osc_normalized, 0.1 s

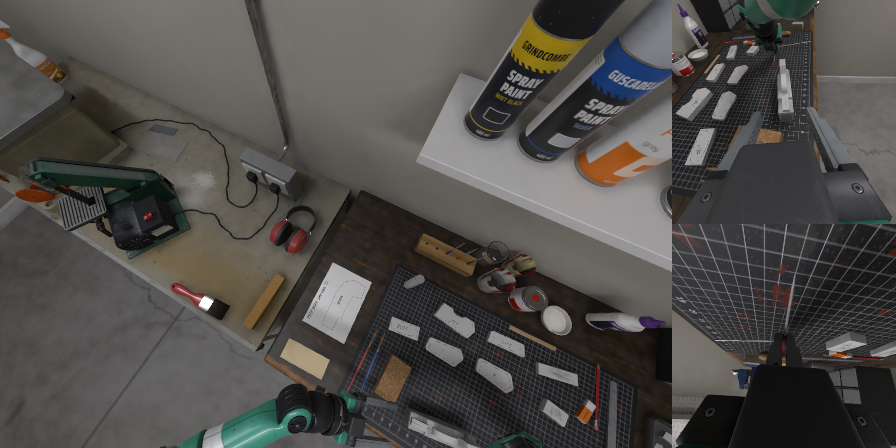R 9 -552 876, -18 -67 -72, 97 -26 0, 4. L 51 -144 986, -14 -85 -50, -99 17 -1, 62. Base. Camera 255 8 1674, 36 5 -93, 15 -99 0

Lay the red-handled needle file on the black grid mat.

[0.000, -0.003, -0.020, 0.000, 0.000, 0.000, 1.00, 0.000, 0.000, 0.000, 0.000, 0.000, 0.000, -0.56, 0.000, 0.000, 0.000]
